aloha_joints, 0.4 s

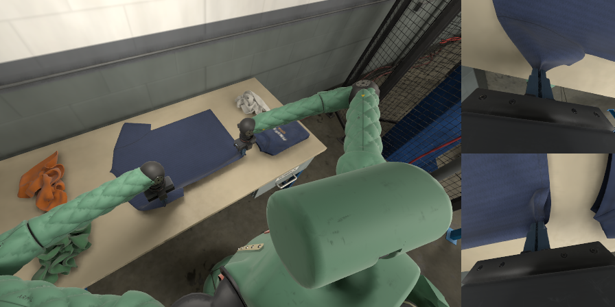R joints 92 60 -120 121 -103 66 -117, 599 -307 869, -3 0 -100, 0 -100 0, 2. L joints 81 53 -101 130 79 -81 79, 538 174 931, -9 0 -100, 0 -100 0, 3. Torso joints 754. Base. Camera 125 194 1828, 43 -37 -82, -55 -83 9
[1.415, 0.916, -1.762, 2.269, 1.375, -1.411, 1.374, 0.03, 1.604, 1.052, -2.089, 2.116, -1.803, 1.161, -2.037, 0.02, 0.754, 0.000, 0.000, 0.000]

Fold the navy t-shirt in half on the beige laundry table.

[1.479, 0.853, -1.726, 2.082, 1.596, -1.477, 1.220, 0.00, 1.635, 0.986, -2.075, 1.992, -1.573, 1.243, -2.169, 0.00, 0.754, 0.000, 0.000, 0.000]
